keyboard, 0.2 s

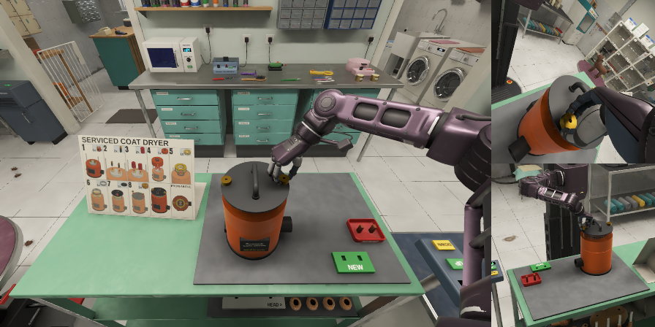R 98 369 357, 0 100 0, -95 0 -31, 19, tips 13 22 104, 20 54 105, 6 53 105, -8 36 47, -18 35 43. Base. Camera 653, 0 66 75, 100 0 0

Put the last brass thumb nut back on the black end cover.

> d1 s1 e23 x15 thumb 0 2 0 middle -1 -1 -1
